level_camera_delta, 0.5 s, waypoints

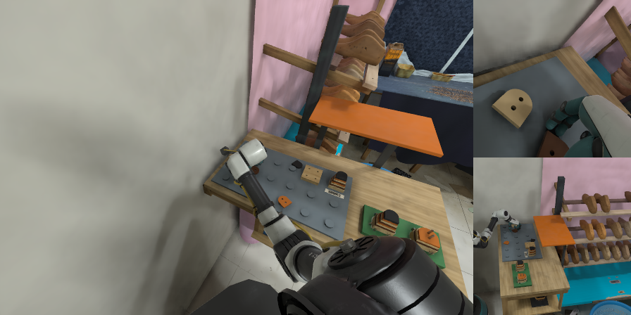R 58 598 554, 0 100 0, 17 0 98, 58, tips 15 10 124, 24 84 126, 6 84 125, -10 40 66, -21 39 60. Base. Head -31 44. Camera 624, 0 69 72, 100 0 0

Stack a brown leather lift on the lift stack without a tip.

R500500500499501500470t500514499i499491499m500489499r500500498l500500498
